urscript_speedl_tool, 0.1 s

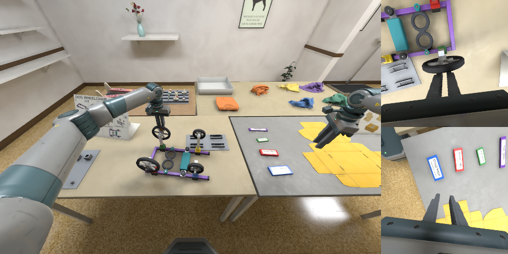R 648 502 415, 0 100 0, 37 0 93, 27. L -184 563 590, 0 100 -1, -99 0 13, 12. Base. Head 0 43. Camera 711, 0 68 73, 100 0 0

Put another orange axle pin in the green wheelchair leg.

speedl(in_tool([0.002, 0.003, 0.001, 0.00, 0.00, 0.00]), a=5) # right
rq_move(200) # right
speedl(in_tool([0.000, 0.000, 0.000, 0.00, 0.00, 0.00]), a=5) # left
rq_move(255) # left
set_base([0.000, 0.000, 0.00])
set_head([0.00, 0.00])
